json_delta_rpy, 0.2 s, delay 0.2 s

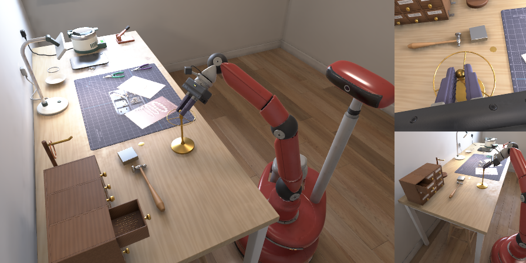R 186 -467 185, 64 -42 -64, -55 -83 1, 15. Camera 970 -105 822, -71 -27 -65, -35 94 -1

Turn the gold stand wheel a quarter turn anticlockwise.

{"arm": {"position": {"x": 0.3, "y": -0.6, "z": -0.2}, "rotation": {"roll": -0.1, "pitch": 0.0, "yaw": 6.5}, "grip": 0.11}}
